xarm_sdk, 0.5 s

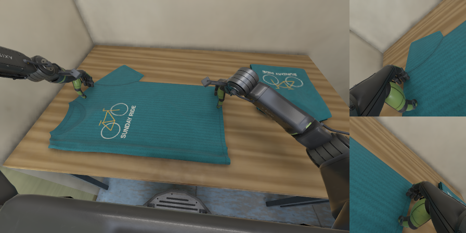R 545 -141 28, 1 0 -100, 100 1 1, 57, tips 15 11 124, 21 83 125, 4 83 125, -13 83 121, -27 86 110. L 542 460 30, 2 0 -100, -100 -1 -2, 57, tips 15 -11 125, 21 -83 125, 4 -83 125, -13 -83 122, -28 -85 109. Base. Head 6 54. Camera 95 8 505, 58 6 -81, 10 -100 0
right.set_servo_cartesian([545.2, -140.9, 28.2, 179.5, -0.2, 90.3])
right.set_gripper_position(503)
right.move_thumb(14.9, 11.0, 124.3)
right.move_index(21.0, 82.8, 124.8)
right.move_middle(3.7, 82.8, 125.1)
right.move_ring(-12.7, 83.4, 121.5)
right.move_little(-27.1, 85.8, 109.6)
left.set_servo_cartesian([541.8, 460.3, 30.3, -179.1, 0.1, -89.2])
left.set_gripper_position(504)
left.move_thumb(14.8, -10.8, 124.6)
left.move_index(20.8, -82.6, 125.2)
left.move_middle(3.9, -82.8, 125.4)
left.move_ring(-12.7, -83.4, 121.5)
left.move_little(-27.8, -85.4, 108.9)
base.move(0.0, 0.0, 0.0)
head.move(5.6, 54.4)

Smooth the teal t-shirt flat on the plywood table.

right.set_servo_cartesian([545.3, -141.3, 23.7, 179.5, -0.3, 90.3])
right.set_gripper_position(505)
right.move_thumb(15.0, 10.9, 124.3)
right.move_index(20.9, 83.0, 124.8)
right.move_middle(3.8, 82.5, 125.0)
right.move_ring(-12.6, 83.1, 121.4)
right.move_little(-27.0, 85.8, 109.6)
left.set_servo_cartesian([541.9, 460.3, 26.2, -179.0, 0.1, -89.2])
left.set_gripper_position(506)
left.move_thumb(14.8, -10.7, 124.5)
left.move_index(20.8, -82.8, 125.2)
left.move_middle(4.0, -82.5, 125.2)
left.move_ring(-12.6, -83.1, 121.4)
left.move_little(-27.3, -84.8, 108.9)
base.move(0.1, 0.0, 0.0)
